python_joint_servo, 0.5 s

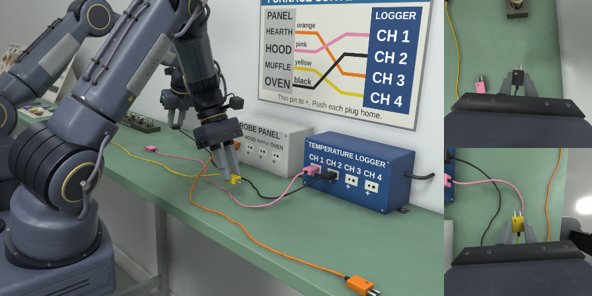R joints -15 39 10 100 -51 70 135, 463 -157 63, 6 -40 -91, -99 -15 0, 24. L joints -14 52 -23 64 -29 64 91, 624 303 71, 8 40 -91, 98 -19 0, 24. Torso joints 514. Base. Camera -158 -859 406, 62 73 -29, 76 -65 0
right.servo_j([-0.254, 0.676, 0.170, 1.747, -0.899, 1.215, 2.361])
right.gripper.move(0.024)
left.servo_j([-0.238, 0.907, -0.397, 1.115, -0.511, 1.116, 1.584])
left.gripper.move(0.024)
torso.move(0.514)
base.move(0.000, 0.000, 0.000)

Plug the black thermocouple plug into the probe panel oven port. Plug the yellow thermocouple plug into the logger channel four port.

right.servo_j([-0.082, 0.517, 0.182, 1.815, -1.019, 1.052, 1.890])
right.gripper.move(0.000)
left.servo_j([-0.427, 0.839, -0.307, 1.301, -0.609, 1.033, 1.521])
left.gripper.move(0.000)
